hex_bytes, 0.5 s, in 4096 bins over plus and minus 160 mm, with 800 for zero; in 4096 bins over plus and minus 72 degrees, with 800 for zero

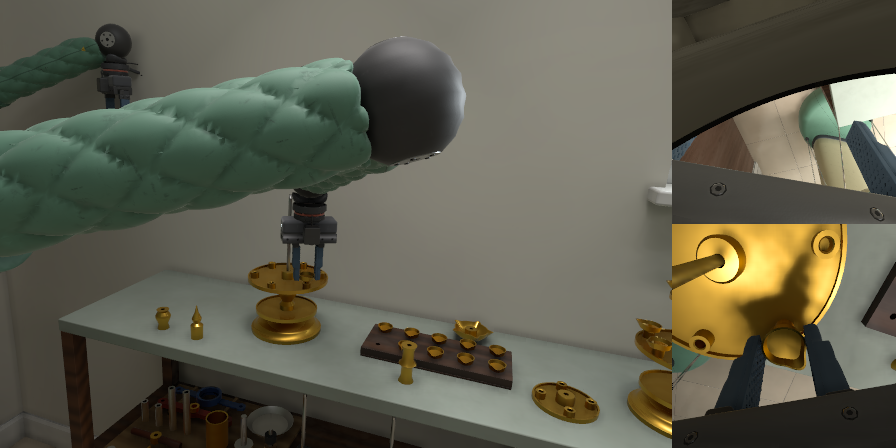R -43 342 921, 0 100 0, 98 0 22, 33. L -598 69 1303, 0 100 0, 66 0 -75, 110. Base. Camera 500, 1 24 97, 100 -6 0

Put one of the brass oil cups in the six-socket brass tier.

7FF8028418017FF7F9FFB800800800800800800000800800800
